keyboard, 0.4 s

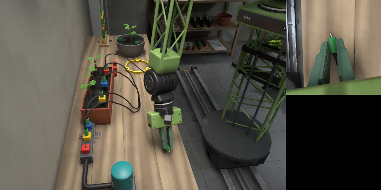R 89 621 500, 12 87 -47, -94 -5 -33, 13. Base. Camera 646, 0 61 79, 100 0 0

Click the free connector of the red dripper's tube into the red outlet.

> a1 r46 i7 q9 j11 x13
